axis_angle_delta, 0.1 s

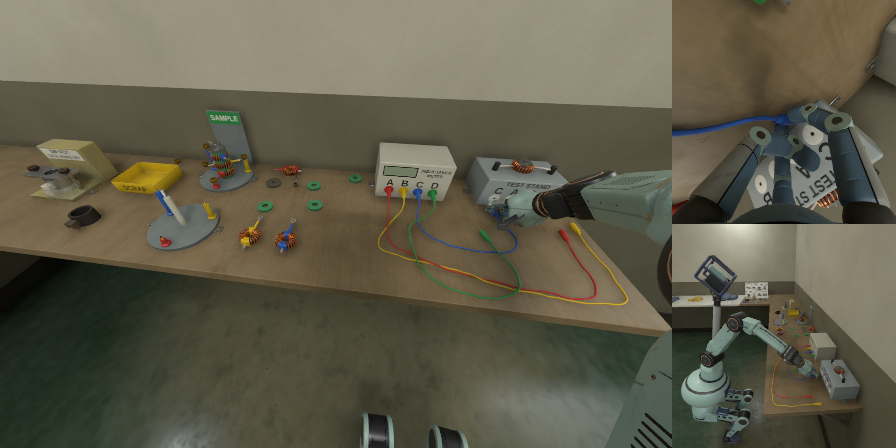R 667 -178 829, 64 11 -76, 75 14 65, 19, tips 0 28 101, 14 5 144, -9 2 141. Base. Camera 100 223 1279, 70 11 -70, 15 -99 0

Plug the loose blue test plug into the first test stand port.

position: 0.0 0.0 -0.2; rotation: 0.13 0.99 0.08 0.1; gripper: 0.4; thumb: 0.0 0.0 -0.2; index: -1.2 -0.3 -0.6; middle: 1.4 -0.2 -0.8
